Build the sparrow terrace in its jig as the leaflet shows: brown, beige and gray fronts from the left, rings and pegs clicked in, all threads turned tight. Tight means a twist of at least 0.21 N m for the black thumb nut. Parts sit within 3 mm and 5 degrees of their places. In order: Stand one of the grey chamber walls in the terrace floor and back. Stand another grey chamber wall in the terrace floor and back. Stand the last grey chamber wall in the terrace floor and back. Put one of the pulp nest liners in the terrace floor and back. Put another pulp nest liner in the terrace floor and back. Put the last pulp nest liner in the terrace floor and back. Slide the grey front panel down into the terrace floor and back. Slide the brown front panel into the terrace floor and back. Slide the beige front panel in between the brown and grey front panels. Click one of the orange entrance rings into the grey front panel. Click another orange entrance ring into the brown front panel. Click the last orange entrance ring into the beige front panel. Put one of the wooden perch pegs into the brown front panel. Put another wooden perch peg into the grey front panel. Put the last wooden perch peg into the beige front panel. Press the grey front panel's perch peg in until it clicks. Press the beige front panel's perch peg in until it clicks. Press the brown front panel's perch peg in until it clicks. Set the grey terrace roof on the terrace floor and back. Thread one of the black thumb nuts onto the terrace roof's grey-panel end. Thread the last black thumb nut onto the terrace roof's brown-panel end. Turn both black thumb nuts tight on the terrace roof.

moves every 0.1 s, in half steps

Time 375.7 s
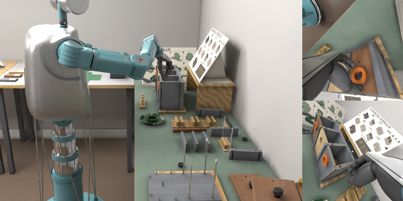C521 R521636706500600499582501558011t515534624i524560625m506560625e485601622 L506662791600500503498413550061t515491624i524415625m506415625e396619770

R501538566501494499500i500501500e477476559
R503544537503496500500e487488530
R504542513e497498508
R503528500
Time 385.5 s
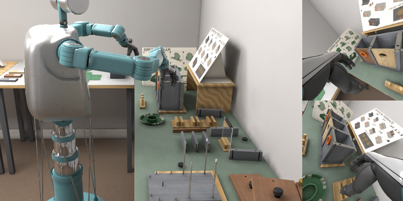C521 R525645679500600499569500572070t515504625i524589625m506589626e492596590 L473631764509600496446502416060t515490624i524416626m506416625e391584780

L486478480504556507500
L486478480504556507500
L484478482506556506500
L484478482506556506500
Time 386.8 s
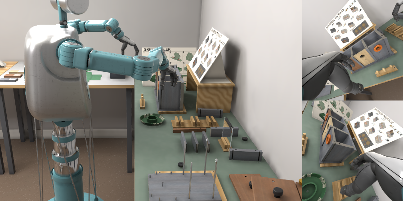C521 R526645677500600499570500572070t515504625i524589625m506589626e492596589 L469623756500600500406500467060t515490624i524416626m506416625e380582780

B506470479
B508459471
B509449465
B510443461
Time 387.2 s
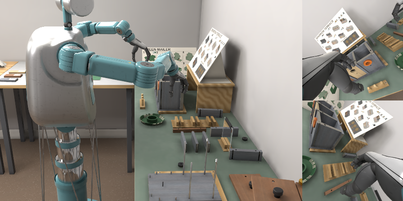C521 R537645651500600499575500566070t515504625i524589625m506589626e496596565 L486623734500600500403500475060t515490624i524416626m506416625e399582765

B511439459
B511439458
B510441459
R499500501 B509446463
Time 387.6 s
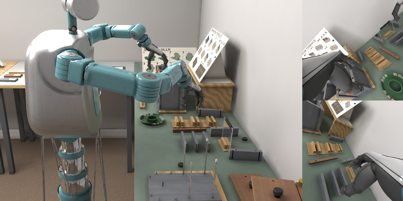C521 R550645602500600500584500555070t515504625i524589625m506589626e498596528 L512623691500600500401500489060t515490624i524416626m506416625e428582738

B508453468
R497500503500500500500 B507463474
R499500504 B505474482
B503487491
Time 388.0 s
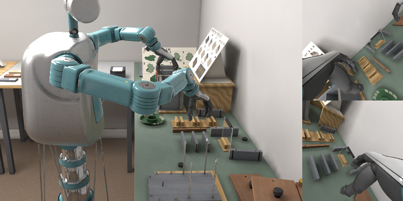C521 R554645577500600500587500549070t515504625i524589625m506589626e496596503 L523623669500600501400500496060t515490624i524416626m506416625e444582719

hold
hold
hold
hold
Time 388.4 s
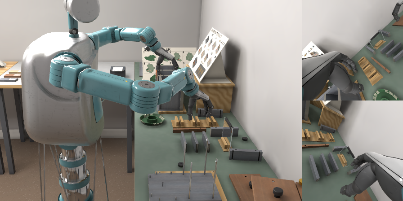C521 R554645578500600500587500549070t515504625i524589625m506589626e496596503 L522623670500600500400500496060t515490624i524416626m506416625e445582719

hold
hold
hold
hold
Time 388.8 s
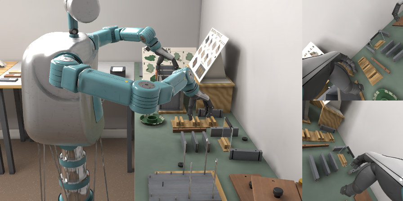C521 R554645578500600500587500549070t515504625i524589625m506589626e496596502 L523623669500600500400500496060t515490624i524416626m506416625e445582719

hold
R499496473500496500500
R496492445500492500500
R494488418500490500500
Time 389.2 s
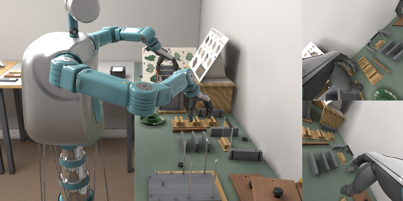C521 R554644570500600500586500552070t515504625i524589625m506589626e494595498 L523623669500600500400500496060t515490624i524416626m506416625e445582719

R493486402500488500500
R493486394500486500500
R492486393501484501500
R493486394500484503500e452486435
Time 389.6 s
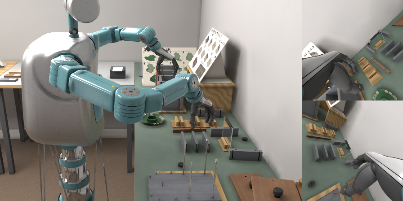C521 R552641548500600500580500560070t515504625i524589625m506589626e485594481 L523623669500600500400500496060t515490624i524416626m506416625e445582719

R493484394499486501500e453482442
R493484394500486500500e453486448
R493486394500486500500e455490455
R493486394500484500500
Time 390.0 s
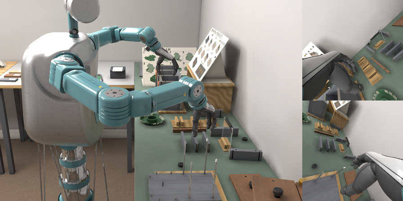C521 R551637526500600500573500568070t515504625i524589625m506589626e475591470 L523623669500600500400500496060t515490624i524416626m506416625e445582719

R493486394499484501500
R493486394499486501500
R493484394500486500500
R493484394500484500500
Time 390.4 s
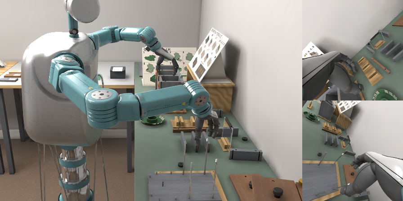C521 R549634503500600501565499576070t515504625i524589625m506589626e468590464 L523623669500600500400500496060t515490624i524416626m506416625e445582719

R492486393499484501500
R490490394499486501500
R489498398500486500500
R480526409499488499500
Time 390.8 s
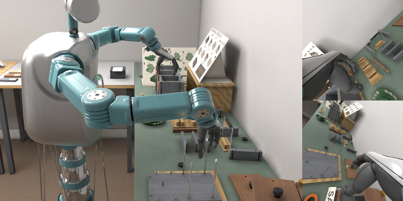C521 R547633481500600501557499582070t515504625i524589625m506589626e466590463 L523623669500600500400500496060t515490624i524416626m506416625e445582719

R472556426497490500500
R466580455499494501500e477514489
R465594482
R463600494
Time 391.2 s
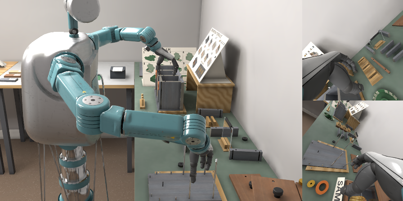C521 R541648473500600500554500584070t515504625i524589625m506589626e461593461 L523623669500600500400500496060t515490624i524416626m506416625e445582719

R465602499
R465598499
R467594499
R477578500
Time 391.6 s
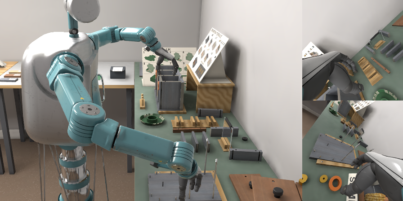C521 R533671473500600500554500584070t515504625i524589625m506589626e456599459 L523623669500600500400500496060t515490624i524416626m506416625e445582719

R490558501
R499532501
hold
hold
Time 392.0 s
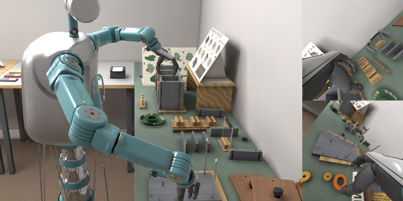C521 R532676473500600500554500584070t515504625i524589625m506589626e457603461 L523623669500600500400500496060t515490624i524416626m506416625e445582719

hold
R501522496499498499500
R504546493
R506562494e525530523
R503564497
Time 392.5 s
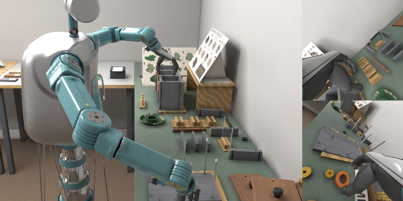C521 R533684472500600500553500585070t515504625i524589625m506589626e460607463 L523623669500600500400500496060t515490624i524416626m506416625e445582719

R501554499
R500542500500500500500
R500522500
hold
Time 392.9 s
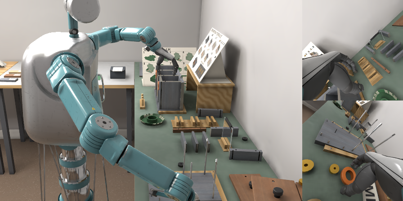C521 R533693472500600500553500585070t515504625i524589625m506589626e463612468 L523623669500600500400500496060t515490624i524416626m506416625e445582719

hold
hold
Rt500504500i500494500m500495500
hold
Rt500504500i500494500m500495500
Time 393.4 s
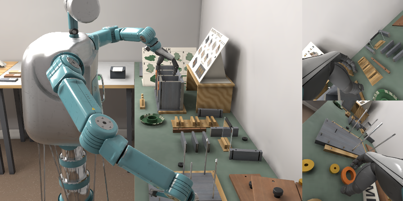C521 R533693472500600500553500585064t515507625i524585625m506586626e463612468 L523623669500600500400500496060t515490624i524416626m506416625e445582719

Rt500504500i500494500m500495500
Rt500504500i500495500m500495500
Rt500504500i500495500m500495500
Rt500504500i500495500m500495500
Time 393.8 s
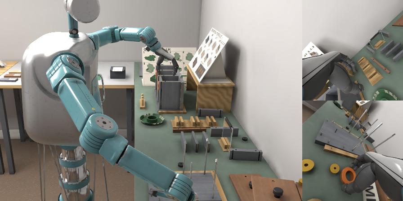C521 R533693472500600500553500585055t515510625i524580625m506581626e463612467 L523623669500600500400500496060t515490624i524416626m506416625e445582719

Rt500504500i500495500m500494500
Rt500499500i500501500m500494500
Rt500505500i500498500m500498499
Rt501517498i499493499m500494498
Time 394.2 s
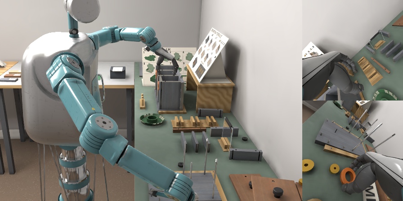C521 R533693472500600500553500585051t515511625i524577625m506577626e463612467 L523623669500600500400500496060t515490624i524416626m506416625e445582719

Rt502529495i499487498m500489496
R500494500t502530494i499486498m500487496
R500482500t502531493i499484497m500484496
R500472500
